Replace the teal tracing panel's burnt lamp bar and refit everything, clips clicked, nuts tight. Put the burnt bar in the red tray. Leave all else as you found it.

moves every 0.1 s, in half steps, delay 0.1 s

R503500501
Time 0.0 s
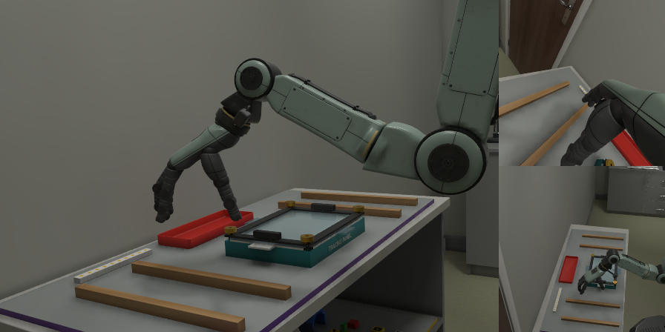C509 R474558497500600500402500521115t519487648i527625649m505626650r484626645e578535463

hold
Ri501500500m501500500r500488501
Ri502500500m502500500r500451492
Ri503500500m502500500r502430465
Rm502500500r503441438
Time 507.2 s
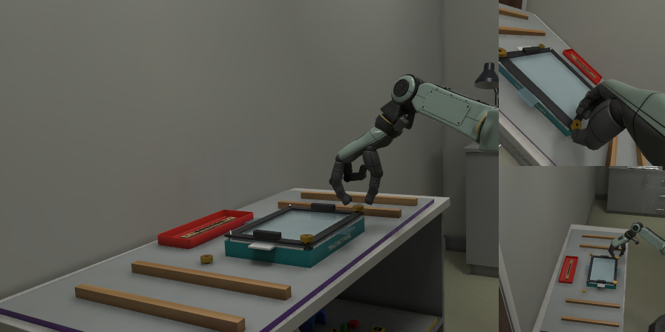C509 R559570566500600501405500533031t519531648i530581650m508582650r486548580e624528479

R501500497497426499500
R501500497497424499500
R500502500497424499500
R500502500497424499500
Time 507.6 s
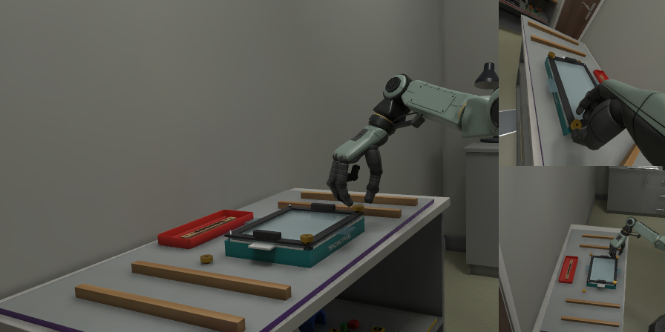C509 R559570566500600501403500476031t519531648i530581650m508582650r486548580e620521494

R501506497497428499500
R501510497497436499500
R501510496498444501500
R501506496500454500500
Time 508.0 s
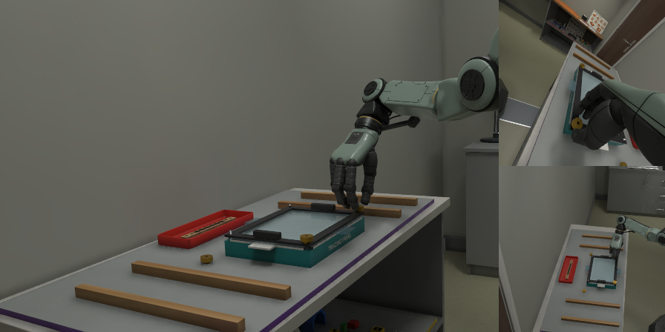C509 R559572566500600500428500431031t519531648i530581650m508582650r486548580e612509509

R501506496499458498500
R501506496499460498500
R501504496500472500500
hold
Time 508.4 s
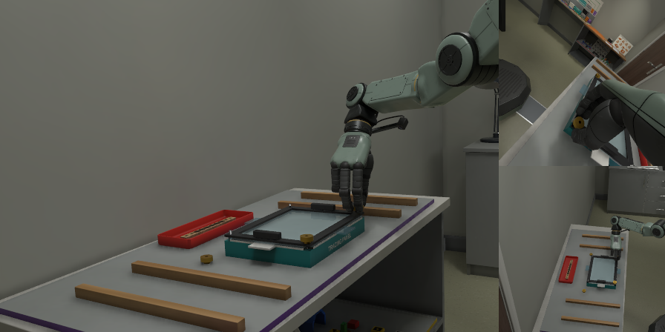C509 R559574566500600500453500412031t519531648i530581650m508582650r486548580e605497518

R502498493
hold
Ri500501500
Rt501503500i500497500m500497500
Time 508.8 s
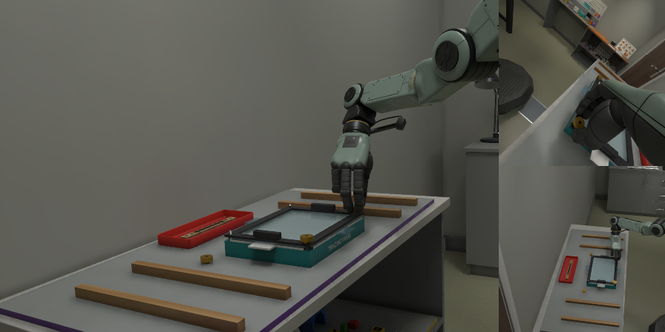C509 R559574566500600500455500411031t519531648i530581650m508582650r486548580e604495519

R501500496500502500500t501504500i500494500m500495500
R503500495500504500500i500491500
R502498493502506499500t500503500i500496500m500495500
R502500493502508499500t500503500m500495500
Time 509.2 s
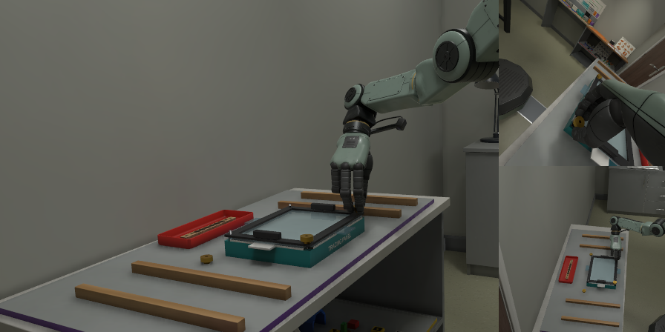C509 R559574566500600500453500412022t520535648i530575650m508577650r486548580e604495519

R500502494500514500500t500500501i500501500
R501500496500526500500t501505499i500497499m500499499r500500499
R501500496500540500500t501512496i499493498m499497497r500500496
R503500495500548500500t502517494i499491497m499495497
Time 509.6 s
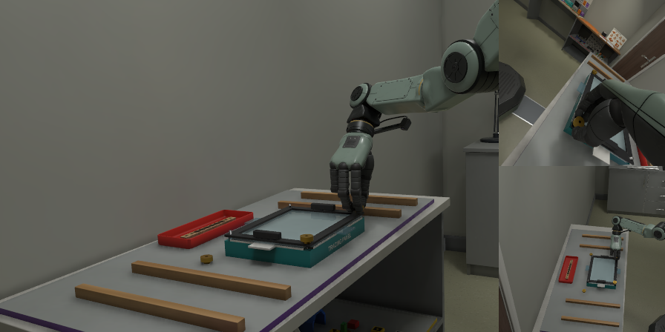C509 R559574566500600500440500420019t519536649i531574650m508574649r486548579e607500516

R502500493500556500500r500500496
R500500494501564502500t503516496i499492498m500493498r500500497
R500500494501570502500r500500497
R500500494500576500500t504516496r500501497
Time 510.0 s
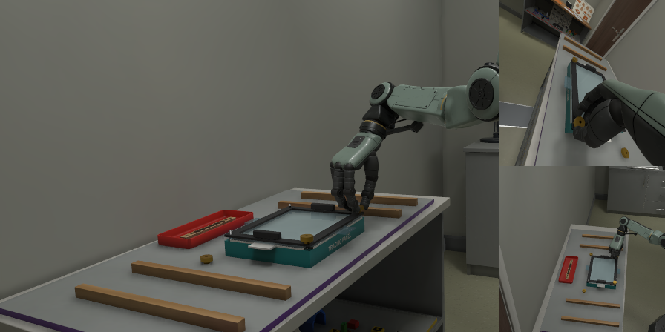C509 R559574566500600500411500454017t518537648i531573649m508573649r486548574e615513505

R498500494500578500500r500501497
R498500494502578499500
R498500494502578499500t505516495r500501497
R498500494503574501500
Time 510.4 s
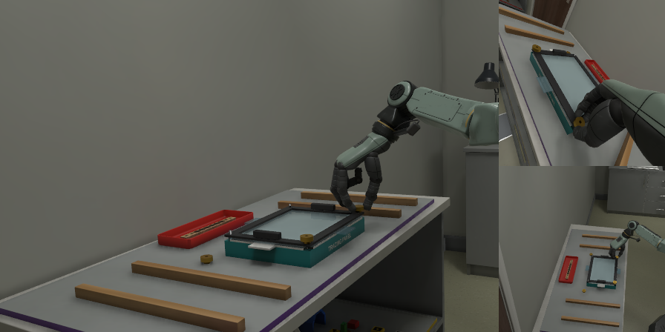C509 R559574566501600500401501512017t518537648i531572649m508574649r486549571e622524489

R498500494503568501500
R498500494500566500500r500502498
R496500495500564500500
R496500495502562499500
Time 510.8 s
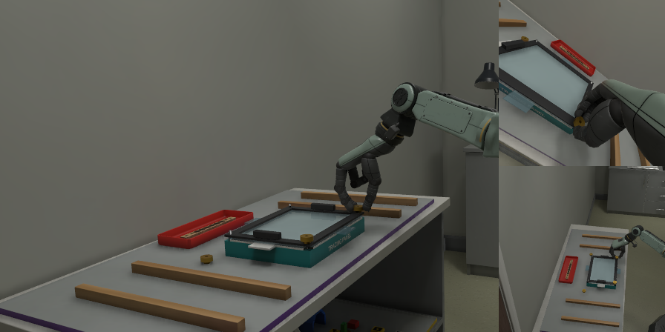C509 R559574566500600499420501560017t518538648i531573650m508574649r486551568e625530475

R496500495502560499500
R496500495502560499500
R496500495501560497500
R494500495501560497500
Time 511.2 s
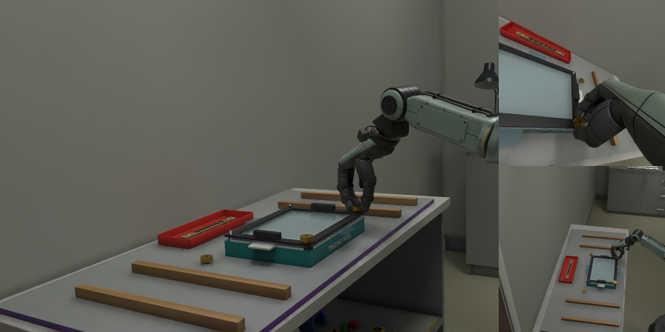C509 R559574566499600500455500590017t518538648i531573650m508574649r486552567e624531469

R494500495500562500500
R496500495500564500500
R497500497499566498500
R495500497499568498500
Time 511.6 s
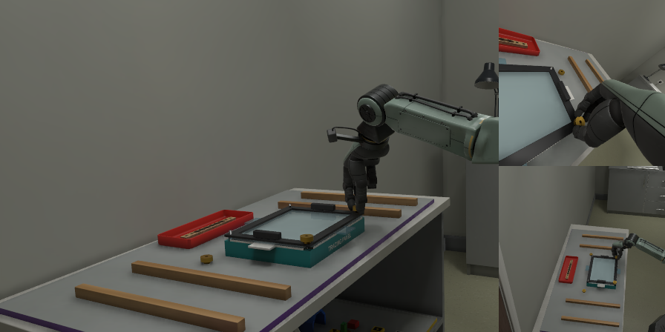C509 R559574566499600500502500600016t519539648i531573650m508575649r486552567e620531469

R495500497499572498500
R497500497499576498500
R497500499499578498500
R496500499499578496500
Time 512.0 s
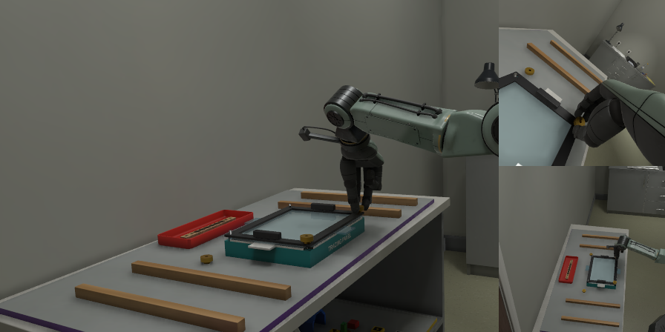C509 R559574566499600500555500584016t520539648i531573650m508574649r486552567e609526475

R497500499499578496500
R497500499499552498500
R497500497499520498500
Rt504514496i498492497m500492497
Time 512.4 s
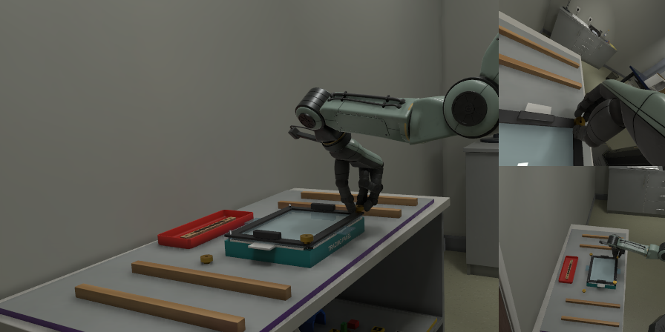C509 R559574566500600501586500551016t519539648i531573650m508575649r486552567e597517485

hold
Rt503512497i499493498m500493498
Rt501505499i500497499m500497499
R499500498498498501500t499500500i501500500m499500500
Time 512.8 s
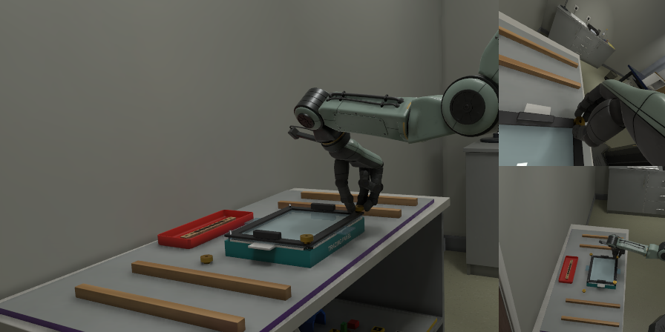C509 R559574566501600500586499551016t520538648i531573650m508575650r486552567e596517485

R499500498500496500500t499499500m500501500
R497500499500492500500i500501500
R499498496500482500500t500499500i499501500m500501500
R499496496500470500500t500498500i499502500m500502500
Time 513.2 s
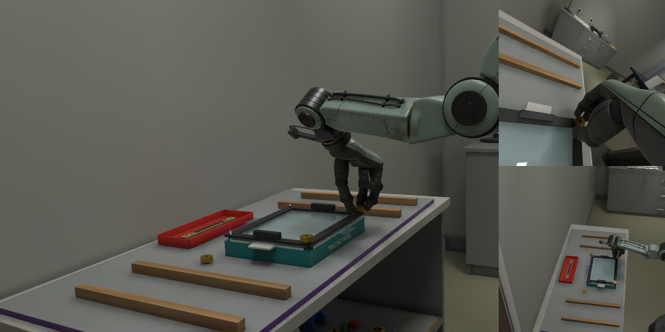C509 R558574566500600500583500555020t520537648i532575650m508577650r486552567e597517485

R499494496500452500500t500496500i499504500m500504499
R501490497501434502500i500504500m500504499
R503486497501424502500t500498500r500500501
R501486496500422500500t500499500i500502500r500498505
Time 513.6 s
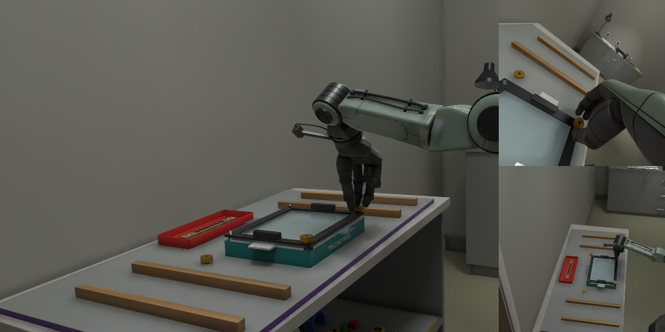C509 R558572566500600499554501584028t519533648i531579650m508581649r486552567e605524478

R501492497502426499500t500499501m500500501r500499506
R501498497503430501500t500498501i500501500r500499506
R501500497501432502500r500499506
R501502497501434502500t500499500r500498505
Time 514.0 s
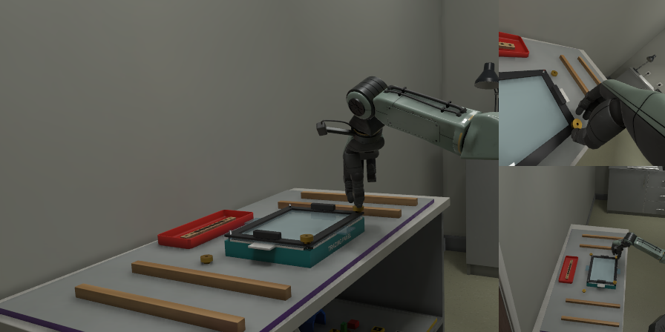C509 R558570565501600500501500600030t519532649i531581650m508581650r486551574e616530470

R501502497501436502500r500498505
R501502497501438502500
R502500499501438502500
R501502497498438501500
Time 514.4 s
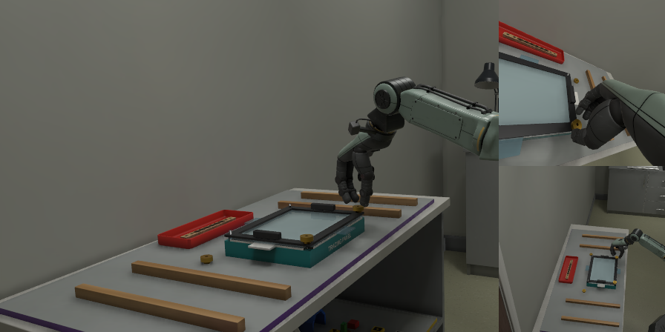C509 R559570565501600501454500589031t519531649i531581650m508581650r486548580e623531469

R501502497498440501500
R502502499499440503500
R500502500499436503500
R501502497498434501500
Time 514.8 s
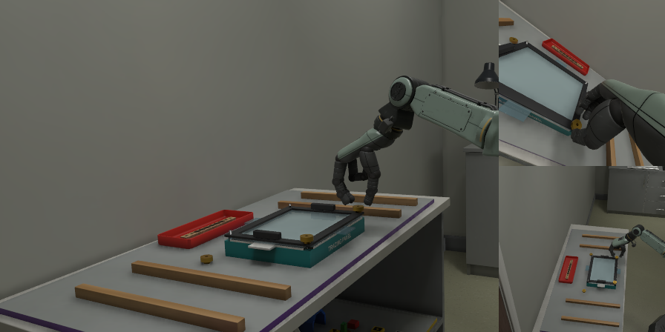C509 R559570565500600501419500558031t519531649i531581650m508581650r486548580e624530473

R502500499498432501500
R500500500498428501500
R500500500498426501500
R502500499497424499500
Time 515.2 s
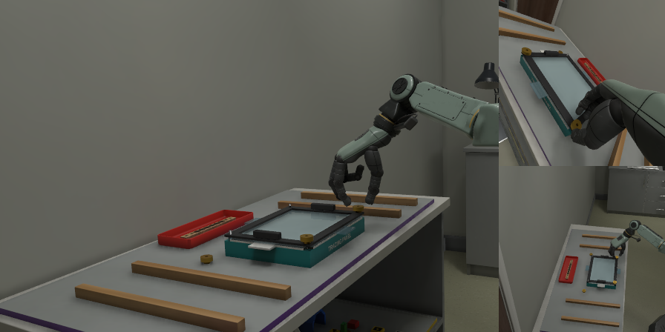C509 R559570565500600501400500508031t519531649i531581650m508581650r486548580e622526485

R502502499497424499500
R499502498498424501500
R499504498498428501500
R501508497499434498500
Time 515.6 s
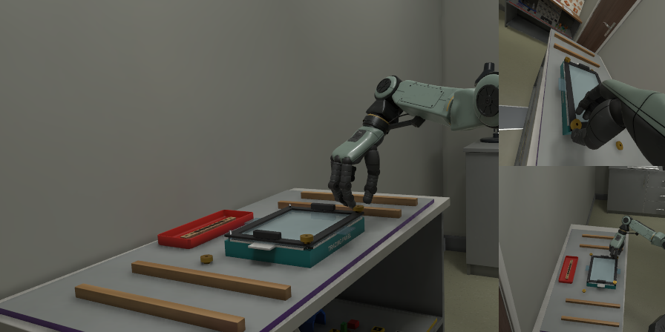C509 R559571566499600501412500452031t519531649i531581650m508581650r486548580e617516501

R501510497499442498500
R501508496497452499500
R501506496499458498500
R501506496500460500500
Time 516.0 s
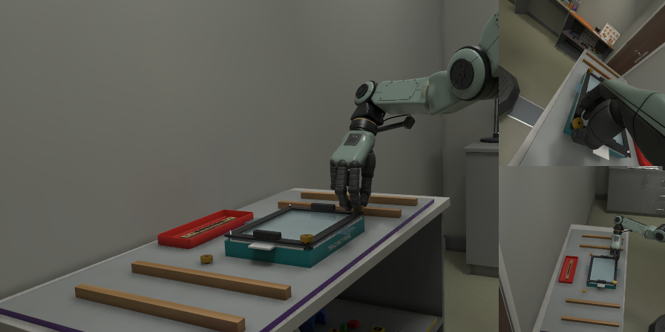C509 R559573566500600500439500420031t519531649i531581650m508581650r486548580e609503513

R501504496500468500500
hold
hold
hold
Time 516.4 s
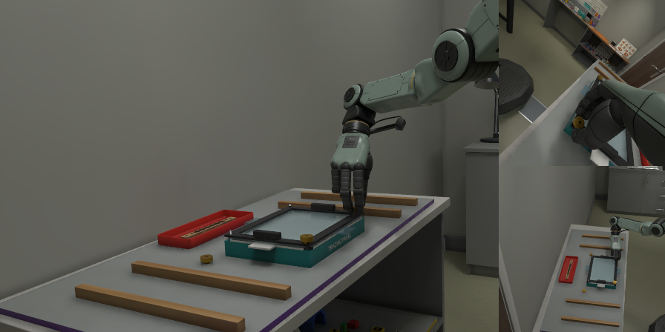C509 R559574566500600500455500411031t519531649i531581650m508581650r486548580e604495519

hold
hold
R500500494t500504500i500497500m500496500
R500500494500504500500t500506500i500495500m500495500
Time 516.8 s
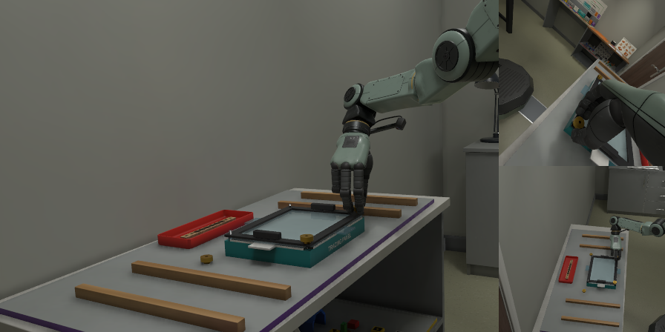C509 R559574566500600500455500411031t519531649i531581650m508581650r486548580e604495519

Ri500495500m500495500
R503500495500506500500t500505500i500495500m500495500
R503500495500512500500t500502499i500499499m500499499
R502500493500518500500t501507498i499497499m500498499r500500498
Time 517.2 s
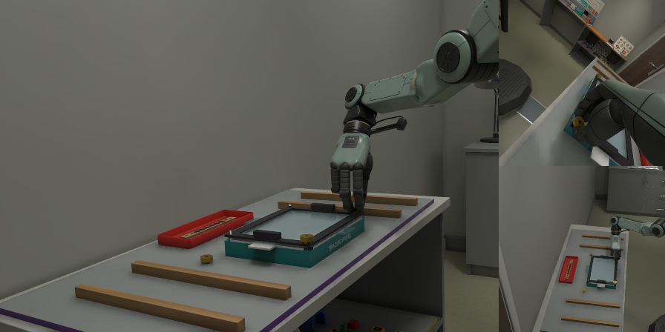C509 R559574566500600500451500413019t519537649i531575650m508574650r486548580e604495519

R500500494502530499500t502512496i499495498m500496497r500500496
R500500494502544499500
R500500494500552500500t502514496i499494498m500495498r500500496
R500500494501558502500t503516495i499493498r500500497
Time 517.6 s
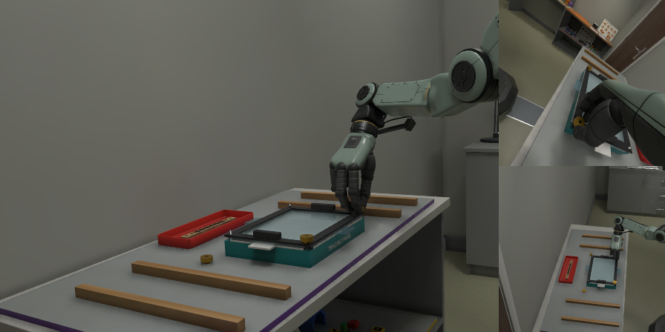C509 R559574566501600500430501429017t518538648i531574649m508573648r486548576e610504512

R500500494501566502500r500500497
R500500494500574500500i499493498m500495498r500501497
R498500494500578500500r500501497
R498500492501578502500m500494498r500501497
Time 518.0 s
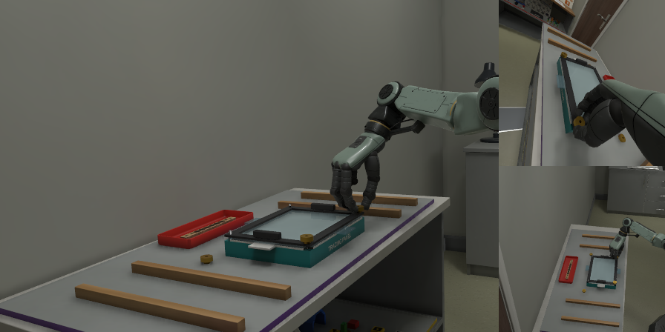C509 R559574566501600500404501474016t518539648i531574649m508573648r486549572e618517499

R498500492503578501500
R498500492502576499500r500501498
R498500492500572500500
R496500495500568500500
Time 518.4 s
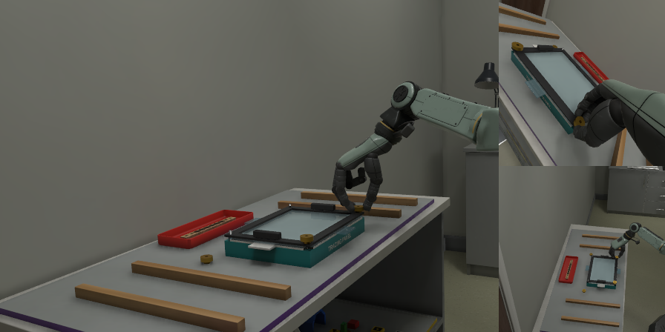C509 R559574566500600499405501531016t518539648i531574649m508573649r486550569e623527483

R496500495502564499500t505516495r500502499
R496500493502562499500
R496500495502562499500
R496500495502562499500
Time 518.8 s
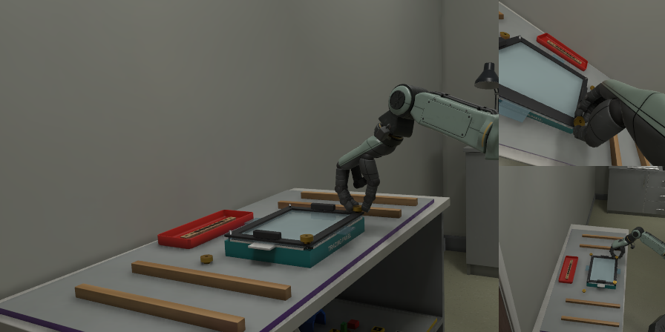C509 R559575566500600499431501572016t518539648i531574649m508573649r486552568e625531472

R494500495502560499500
R494500495502560499500
R494500495502560499500
R494500495500562500500
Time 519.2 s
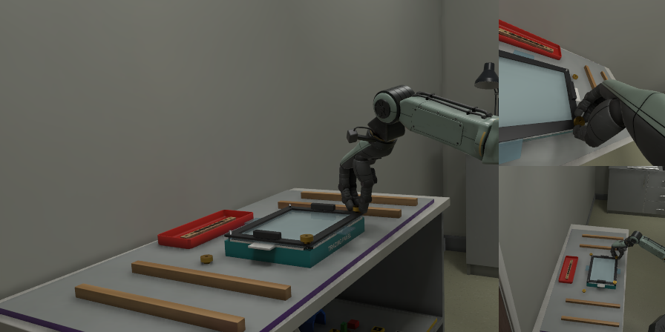C509 R559575566500600500471500596015t519539648i531574649m508573649r486552568e623531468

R495500497499564498500
R495500497499566498500
R495500497499570498500
R493500498499574498500t504514496i498492498m499493497
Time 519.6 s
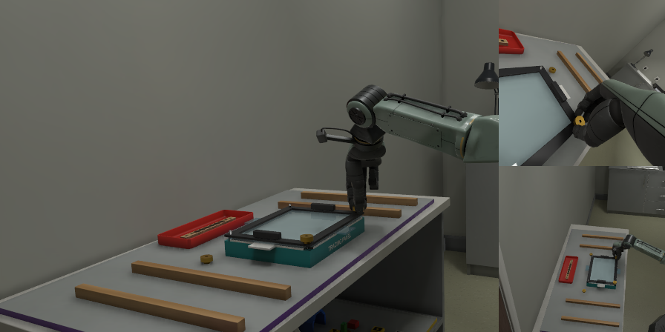C509 R559575565499600500520500598015t519539648i531575649m508573649r486552568e617530470

R494500500499578498500
R496498499499578498500
R496498499499578498500
R496498499499568498500
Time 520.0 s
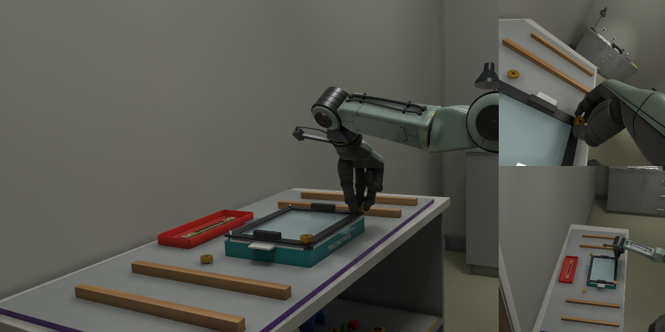C509 R559575565499600500571500571015t520539648i530575650m507572648r486552568e604523478

R497498499499540498500
hold
R497498499
Rt501513496m500495498
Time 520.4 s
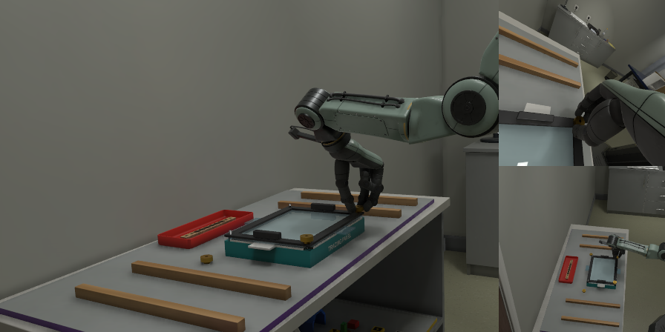C509 R559575565500600500586500551015t521539648i530575650m507572648r486552568e597517485

Rt500507498i499495499m500497499
Rt500502500i500499500m500499500
R497498499500498500500t501500500i500501500m500501500
R497498499500494500500t501499500
R497498499500488500500i500501500
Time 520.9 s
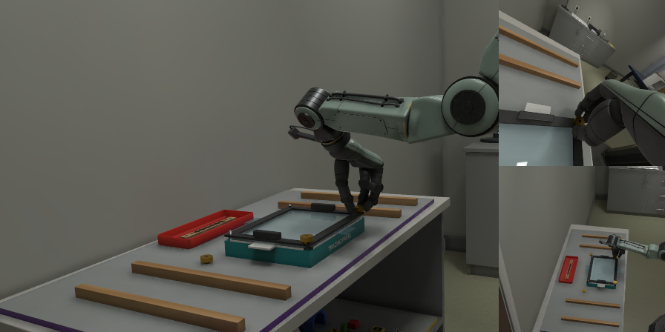C509 R559574566500600500586500552018t520538648i531576650m507574649r486552568e597517485

R499498498500478500500t500499500m500500499
R499496498501464502500t500496500i500503500m500503499
R499492498501444502500i500504500m500504499
R501488496500428500500
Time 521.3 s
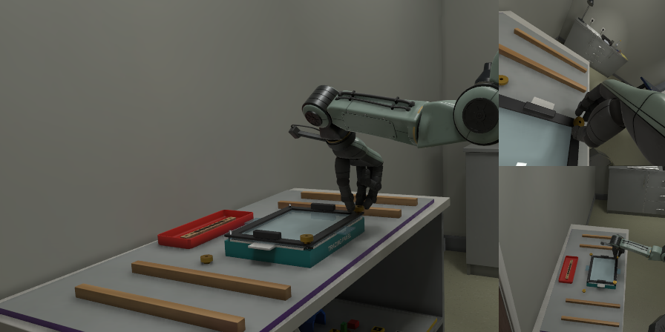C509 R558573566500600500572500570023t521536648i531578650m507577649r486552568e600520482

R501488496502424499500m500502501r500499502
R501488497502424499500t499498500m501502501r500497507
R503494497500426500500r500497508
R503500497501430502500t499498501r500498508
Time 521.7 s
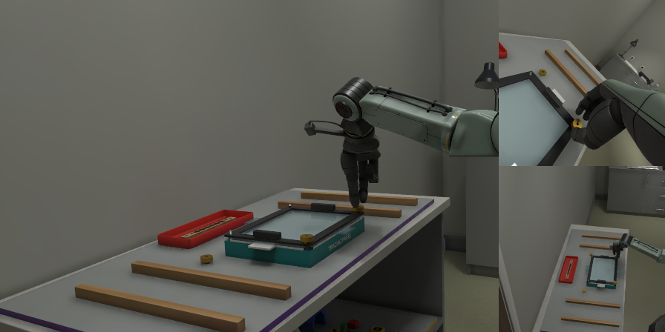C509 R558570566501600500522500598028t520533648i531581650m508580649r487550572e612528473

R503504497501434502500m500501501r500499505
R501502497501436502500r500500503
R501502497501436502500
R501502497501438502500r500500501
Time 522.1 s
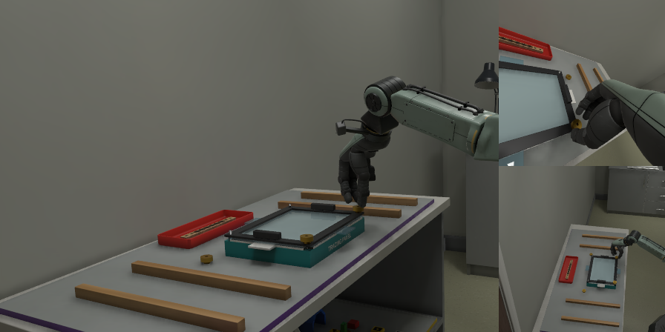C509 R558570565501600500472500596030t520531649i531581650m508581650r487548579e621531469

R501504497498440501500
R501504497498440501500
R502502499499438503500
R502502499499436503500
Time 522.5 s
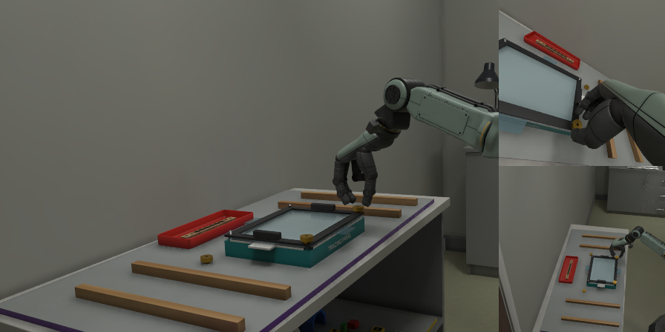C509 R559570565501600500431500573031t520531649i531581650m508581650r487548579e624531471

R502502499500436500500
R501502497500434500500
R501500497498430501500
R502500499498426501500
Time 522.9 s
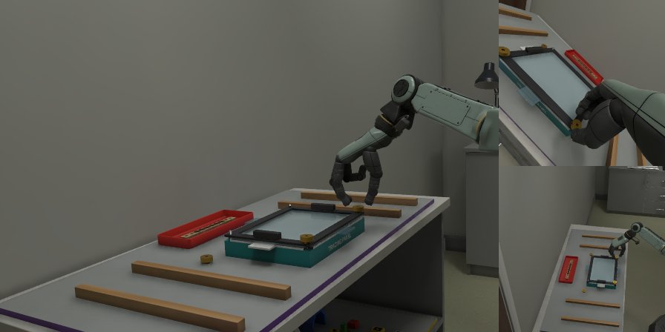C509 R559570565500600501405500530030t520531649i531581650m508581650r487548580e624528479

R502502499497426499500
R501502497497424499500
R499502498497424499500
R499502498497426499500
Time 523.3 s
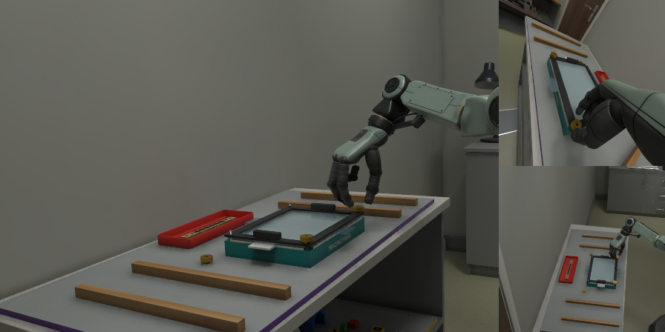C509 R559571566500600501404500473030t520531649i531581650m508581650r487548580e620521494

R501506497497430499500
R501510497497436499500
R501510497497446499500
R501508496500456500500
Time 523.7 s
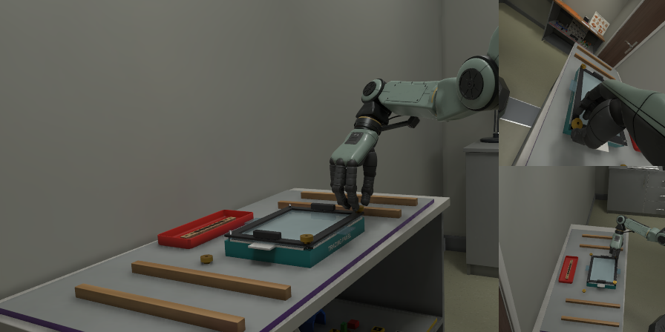C509 R559573566500600500429500429030t520531649i531581650m508581650r487548580e612508509

R501506496500460500500
R501506496499462498500
R501502496499474498500
hold
